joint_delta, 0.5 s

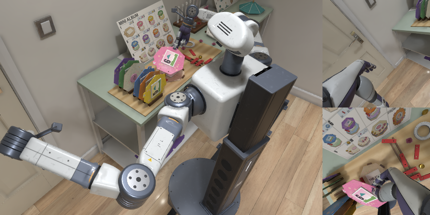R joints 87 47 -79 86 110 -85 91, 558 -151 161, -40 77 -49, 45 -30 -84, 0, tips 15 43 123, 23 53 125, 6 53 125, -10 42 56, -22 42 51. L joints 84 124 -68 86 114 -77 -37, 229 703 223, 0 0 -100, -100 0 0, 96, tips 15 12 123, 21 -106 124, 4 -106 125, -13 -107 122, -28 -104 102. Torso joints 576. Base. Camera -374 631 925, 55 -41 -72, -58 -81 1

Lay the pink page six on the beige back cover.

R428536486439609527545500t509547464i494474485m498474481r500500500l500500500 L499500502500500499501500 T499 B500500500
